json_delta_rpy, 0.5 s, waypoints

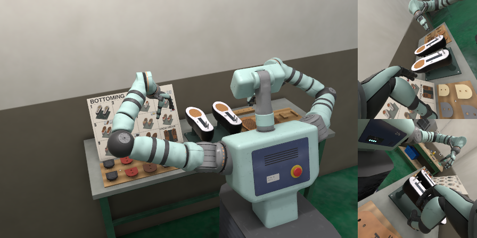R 440 -161 184, 1 1 -100, -8 100 1, 7, tips 15 26 90, 15 53 92, 5 36 62. L 435 285 249, 0 0 -100, -58 82 0, 81, tips 13 10 103, 18 -89 104, 3 -90 105. Base. Camera -710 601 913, 82 -27 -51, -33 -94 -4

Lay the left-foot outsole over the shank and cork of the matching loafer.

{"right": {"position": {"x": 40.5, "y": -164.3, "z": -116.5}, "rotation": {"roll": -0.6, "pitch": 0.1, "yaw": -4.2}, "thumb": {"thumb_x": 0.1, "thumb_y": 0.1, "thumb_z": 0.0}, "index": {"index_x": 0.0, "index_y": -0.1, "index_z": -0.1}, "middle": {"middle_x": -0.1, "middle_y": 0.0, "middle_z": 0.2}}, "left": {"position": {"x": -0.1, "y": -0.3, "z": -0.1}, "rotation": {"roll": 0.1, "pitch": 0.0, "yaw": 0.0}, "thumb": {"thumb_x": -0.1, "thumb_y": -0.1, "thumb_z": 0.0}, "index": {"index_x": 0.1, "index_y": 0.1, "index_z": 0.0}, "middle": {"middle_x": 0.0, "middle_y": 0.1, "middle_z": 0.0}}, "base": {"forward": 0.0, "left": 0.1, "turn_left": 0.0}}
